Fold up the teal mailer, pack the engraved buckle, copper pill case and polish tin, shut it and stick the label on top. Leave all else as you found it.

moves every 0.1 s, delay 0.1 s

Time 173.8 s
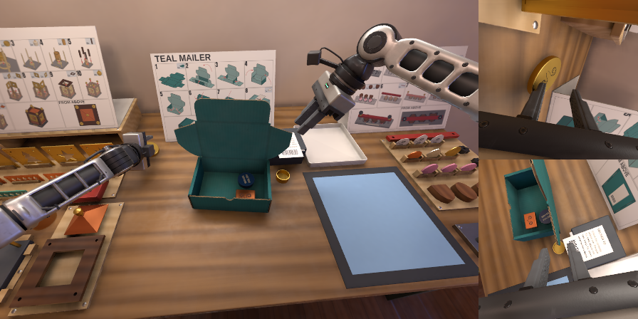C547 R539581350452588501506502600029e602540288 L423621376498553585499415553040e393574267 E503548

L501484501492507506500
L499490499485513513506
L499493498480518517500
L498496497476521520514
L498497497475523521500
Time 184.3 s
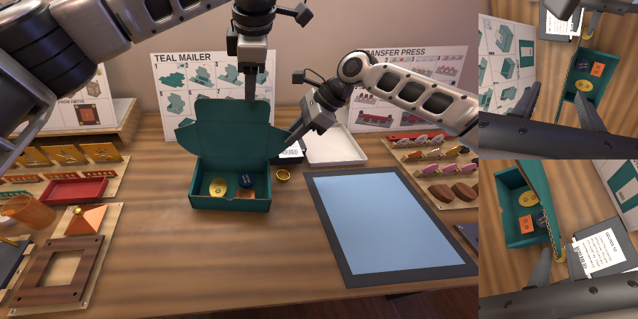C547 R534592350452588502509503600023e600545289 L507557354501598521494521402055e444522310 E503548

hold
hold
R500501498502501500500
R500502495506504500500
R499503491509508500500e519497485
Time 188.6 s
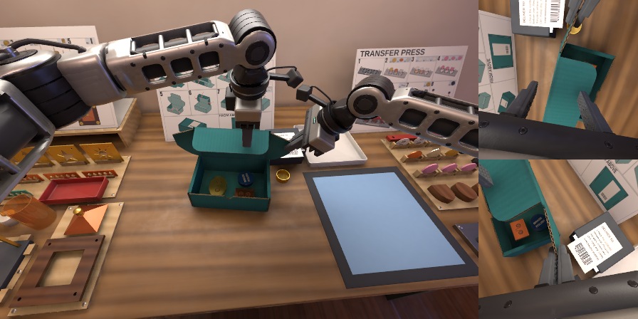C547 R533593343455584529527482595002e611545279 L505576342503598521494522403064e432533310 E503548

L450495503499502488500e440507482
L442497504499503486489e433510472
L438500504499503485500e432512462
L438505505499502484490e440511457
L442514507499501483500
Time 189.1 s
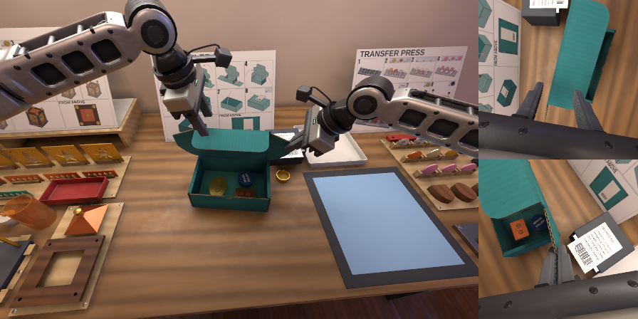C547 R533593343455584529527482595002e611545279 L478573344525595520494522403047e403537298 E503548

L449521508499500484493
L462520507499499488500
L477514505500499492500
L489507502
hold
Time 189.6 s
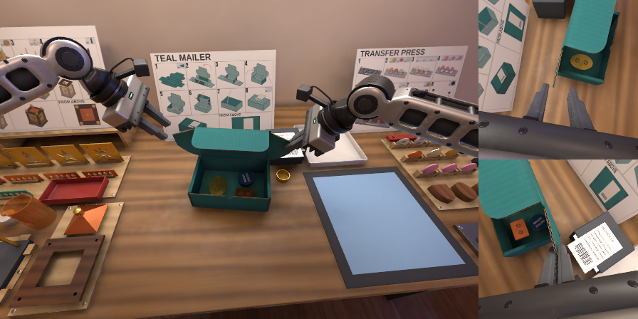C547 R533593343455584529527482595002e611545279 L454582347549585519500522402030e385543278 E503548

hold
hold
L506508505498498499500
L510516509497496498497
L511520509
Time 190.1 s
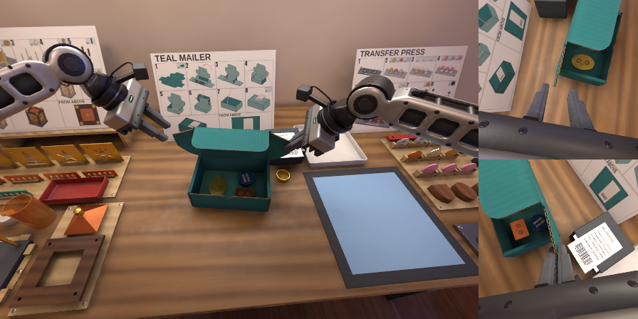C547 R533593344455584529527482595002e611545279 L455584348550585518502520402030e386544279 E503548

L511519506500498500500
L509515503
L506510502501500500497
hold
L501501501500500500476
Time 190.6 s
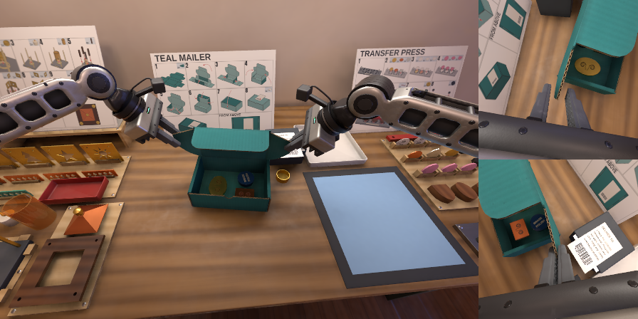C547 R533593343455584529527482595002e611545279 L460592351550585519505519402024e389548282 E503548

hold
hold
hold
R500502500500502500500 L500500500500499500500
R498503497500512502500 L500502497500492499500
R497504493501522504500 L501503493500484497500
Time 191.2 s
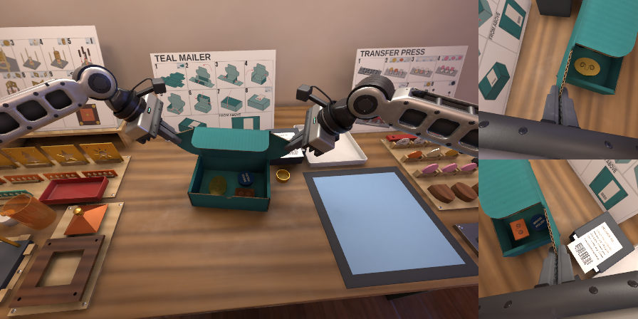C547 R533593343455584530528482594002e611545279 L460592351550585519505519402002e389548282 E503548

R494505490501529505500 L503504489500475496500
R492505489500532506500 L505505486499468494500
R490505490500533507500 L508505485499465493500e494509486
R489504491500533507500 L509505486498465493500e503524491
R486504493500535507500 L512505487498463493500e512535498
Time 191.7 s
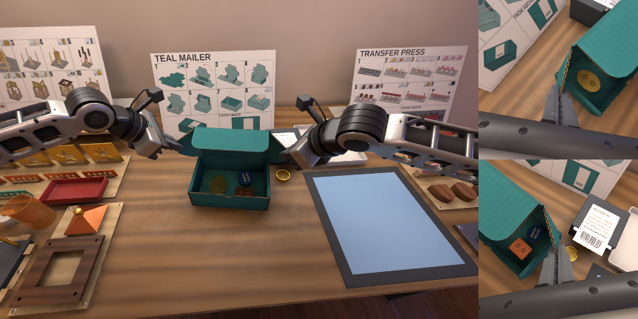C547 R529594338469579553573485566003e611550277 L462594345542580544554517418002e384549274 E503548

R484504494500538508500 L515505489498459492500e522537508
R483504496500539508500 L517504491499458491500
R484503498500537508500 L517504494499460491500
R486506497505531507500 L515506494503467492500
R489510494511523505500 L511510493510476493500
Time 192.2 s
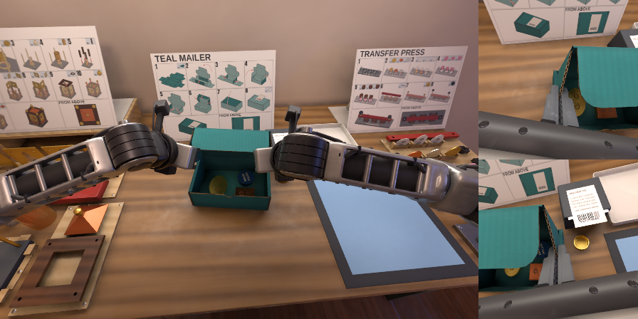C547 R521595335500576566600498502003e592564287 L469595339511575565598503479002e397569279 E503548

R494513491516513503500e483517497 L506513491516486494500
R497516490519505500500e495514493 L502516490519495496500
R499516491519501499500e498513491 L500516491518499498500
R500514492516500498500 L499514492516500499500
R500511494512500498500 L499511494512500499500
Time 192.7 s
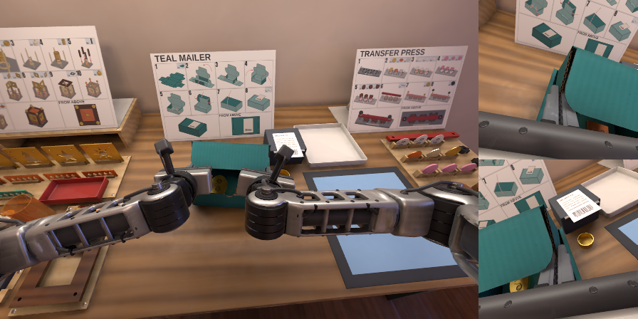C547 R518601331513551585598507481003e583573285 L472601334501550586600494502002e402580271 E503548

R500508496508500499500 L500508496507500499500
R500505499504500500500 L500505498503500500500
L500503499501500500500
R500501500
hold
